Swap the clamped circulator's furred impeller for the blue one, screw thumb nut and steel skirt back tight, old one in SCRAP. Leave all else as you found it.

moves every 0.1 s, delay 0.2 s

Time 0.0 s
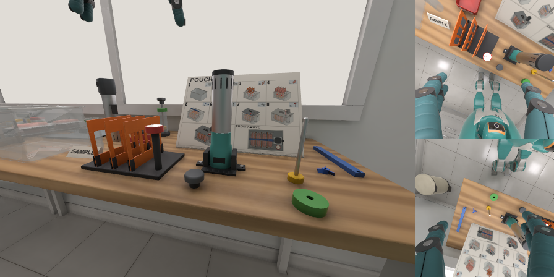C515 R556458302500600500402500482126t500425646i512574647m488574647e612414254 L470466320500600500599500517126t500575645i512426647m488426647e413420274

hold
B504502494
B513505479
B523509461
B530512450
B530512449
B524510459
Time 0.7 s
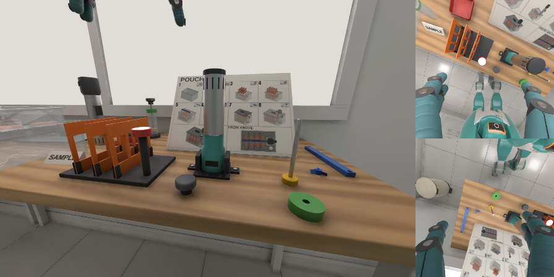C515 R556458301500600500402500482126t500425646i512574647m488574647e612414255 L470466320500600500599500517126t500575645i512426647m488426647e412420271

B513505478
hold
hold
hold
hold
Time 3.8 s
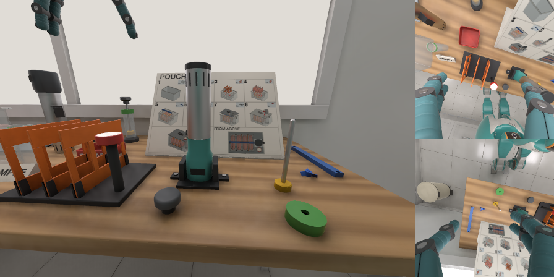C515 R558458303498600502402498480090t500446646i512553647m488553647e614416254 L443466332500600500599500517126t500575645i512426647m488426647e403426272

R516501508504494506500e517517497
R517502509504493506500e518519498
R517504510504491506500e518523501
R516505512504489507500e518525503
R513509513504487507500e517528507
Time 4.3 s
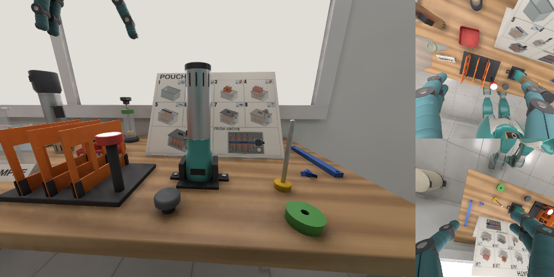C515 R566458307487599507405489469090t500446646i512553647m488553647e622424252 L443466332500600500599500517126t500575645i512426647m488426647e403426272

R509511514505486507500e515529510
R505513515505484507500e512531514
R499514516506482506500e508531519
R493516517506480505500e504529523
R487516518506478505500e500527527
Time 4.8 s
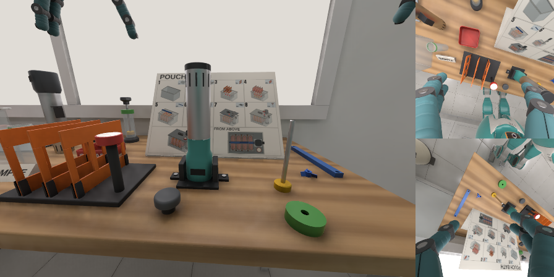C515 R571463314471595509419481444090t500446646i512553647m488553647e630439257 L443466332500600500599500517126t500575645i512426647m488426647e403426272

R479515518507477504500e495525531
R473514517507476502500e490522534
R468512516508474501500e484517537
R464510513508473500500e481511535
R461509507505475498500e476508536 Le501497499
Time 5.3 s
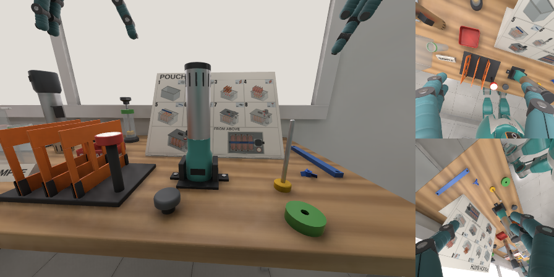C515 R560471323461592505452485414090t500446646i512553647m488553647e629453272 L443466332500600500599500517126t500575645i512426647m488426647e403426272

R460506501503476496500e472505538
R461504498503477494500e469499536
R462503495503478492500e467493532
R464501494503479491500e465491529
R467498493504480491500e466487524
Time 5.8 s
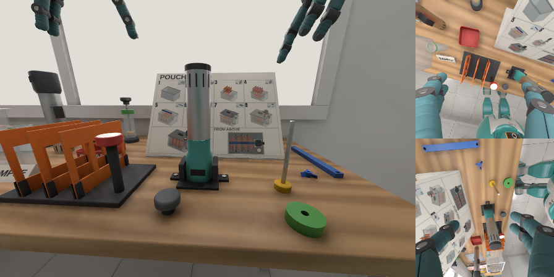C515 R540475325467594496495494400090t500446646i512553647m488553647e616457292 L443466332500600500599500517126t500575645i512426647m488426647e403425271

R470498492504481491500e468486520
R474498492505483491500e469485515 Le500500500
R477498493505486491500e470484512
R480497493504488492500e473484509
R484496494504489493500e478486506
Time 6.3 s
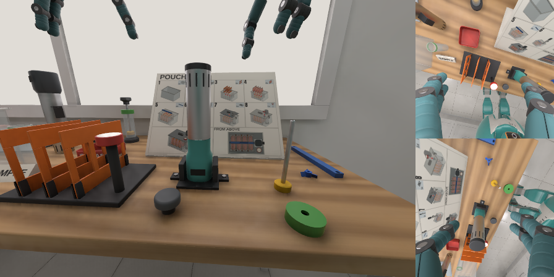C515 R524474322486599495529499404090t500446646i512553647m488553647e597450304 L443466332500600500599500517126t500575645i512426647m488426647e403425271

R488497495503491494500e482488504
R491498496502494495500e486492503
R494498497502496496500e490494502
R497500499e494497501
R499499500501499500500
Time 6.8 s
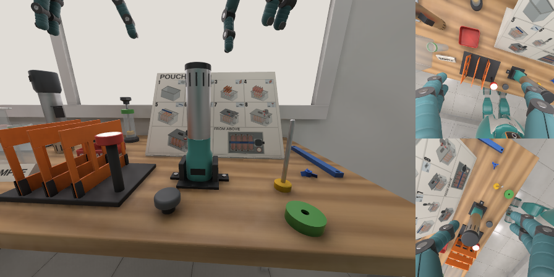C515 R517473319499600499545500411090t500446646i512553647m488553647e586443308 L443466332500600500599500517126t500575645i512426647m488426647e403425271

R500501500
hold
hold
R492500500t500508500i500496500m500496500e493493500
R481500500t500515500i500489500m500489500e485486500
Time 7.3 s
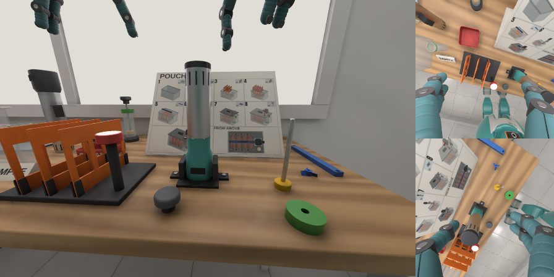C515 R517472319500600500546500411090t500446646i512553647m488553647e585442308 L443465332500600500599500517126t500575645i512426647m488426647e403425272

R466499500e473479500
R458500500t500508500i500489500m500489500e466476499
R463500501500500500500i500495500m500495500e469482499
R475500501t500501500i500495500m500495500
R488500500t500504499i500490499m500490499
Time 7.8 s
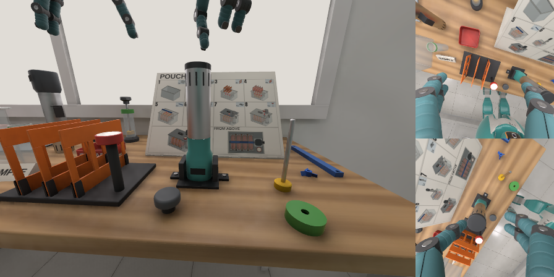C515 R502472319500600500546500411065t500460646i512542647m488542647e575435308 L443466332500600500599500517126t500575645i512426647m488426647e403425272

Rt500501500i500498500m500498500
hold
Ri500503500m500503500
hold
hold
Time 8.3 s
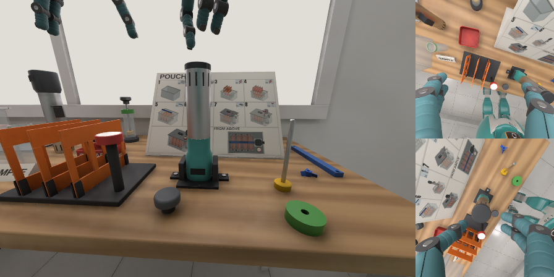C515 R497472319500600500546500411059t500461646i512537647m488537647e568432308 L443466332500600500599500517126t500575645i512426647m488426647e403425272

hold
R500502500500505500500t500503500i500498500m500498500
R500505501500512500500t500512498i500491499m500491499
R499508502500523500500t500505500i500496500m500496500
R499512503500533500500t500499500i500499500m500499500
R499514503500539500500t500495501i500503501m500503501
R499514503500541500500i500503500m500503500
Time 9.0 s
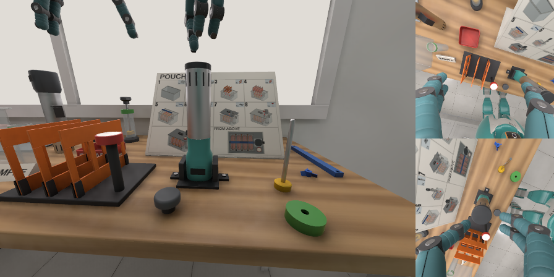C515 R497474319500600500529500404047t500468645i512533646m488533646e569433308 L443466332500600500599500517126t500575645i512426647m488426647e403425271

R499514502500540500500
R500514501500540500500
R500515501500542500500e502496498
R500515500500544500500
R500513500501539500500
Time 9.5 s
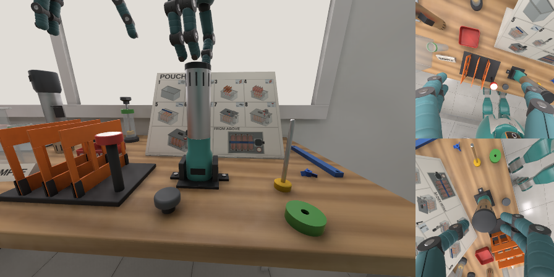C515 R497482321500600500457500410055t500464646i512536646m488536646e569433308 L443466332500600500599500517126t500575645i512426647m488426647e403425271

R500511500500530500500
R500506500500517501500
hold
R500500500500501500500
hold
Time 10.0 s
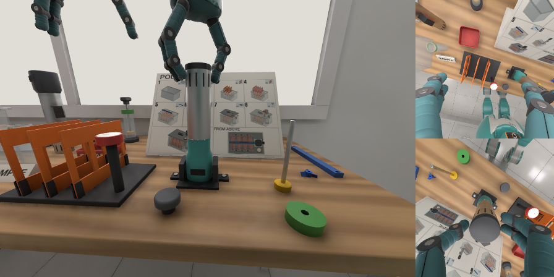C515 R497488321500600500413500450055t500464646i512536646m488536646e570432307 L443466332500600500599500517126t500575645i512426647m488426647e403425271

hold
R500499501500499500500t500505500i500495500m500495500 Lt500492500i500509500m500509500
R500499501501499500500 Lt500488500i500512500m500512500
R500499501501498500500t500505500 Lt500489500i500511500m500511500
R500500500500497500500t500506500i500495500m500495500 Lt500491499i500511499m500511499
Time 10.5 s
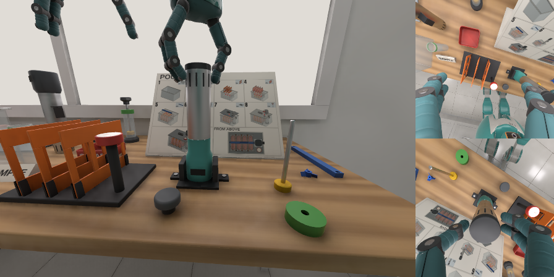C515 R497488321500600500413500451054t500464646i512535646m488535646e570432307 L443466332500600500599500517126t500574646i512428647m488428647e403425271

R500500500500496500500t500506500i500495500m500495500 Lt500493500i500511500m500511500
R500500500500493500500t500506500i500495500m500495500 Lt500494500i500511500m500511500
R500500500500486500500t500500499i500499500m500499500 Lt500494500i500512500m500512500
R499500500500478500500t500510497i500493499m500493499 Lt500493500i500512500m500512500
R499500500500464499500t500520493i500486496m500486496 Lt500493500i500512500m500512500
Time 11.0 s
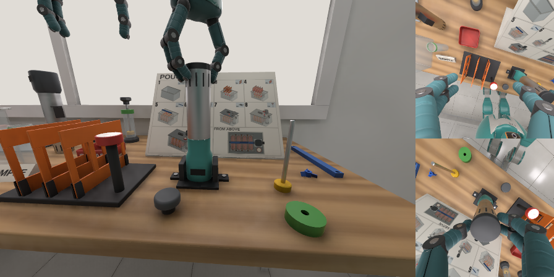C515 R497488321500600500417500445041t500471646i512529647m488529647e570432307 L443466332500600500599500517095t500558646i512446647m488446647e403425271

R499500500500452499500t500528489i500480494m500480494 Lt500492500i500512500m500512500
R499500499500446500500e500507503 Lt500491500i500512500m500512500
R499500499500445500500t500527490i500480494m500481494 Lt500491500i500512500m500512500
R499500498500444500500 Lt500491500i500512500m500512500
R499500498500444500500 Lt500491500i500505500m500505500
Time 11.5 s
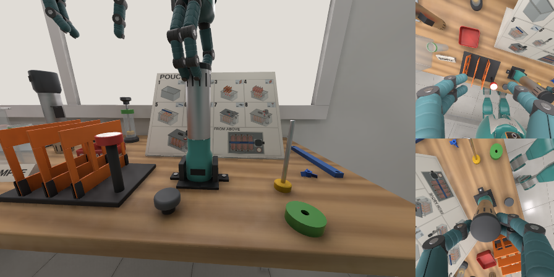C515 R496488321500600500472500404038t500473645i512527646m488527646e570435309 L443466332500600500599500517067t500548646i512463647m488463647e403425271

R500500498499445500500 Lt500489500i500505500m500505500
R500500498500445499500 Lt500488500i500503500m500503500
R500500498500445499500 Lt500488500
R500500498500445500500e498505502 Lt500494499i500506499m500506499
R500500498499445500500 Lt500497500i500501500m500501500
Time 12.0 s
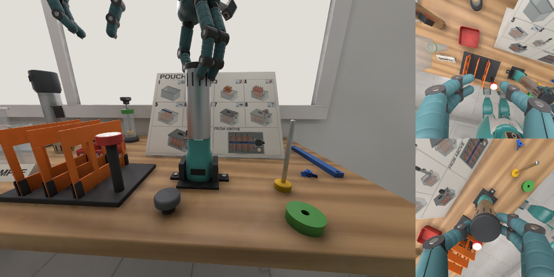C515 R496488321500600500567500426037t500473645i512527646m488527646e569441311 L443466332500600500599500517042t500533646i512474647m488474647e403425271

R501500498500445500500 Lt500493498i500505499m500505499
R501500498500445500500 Lt500498500i500499500m500499500
R501500498500445500500
R501500498500445499500e499505501
R501500499500445499500e500497499
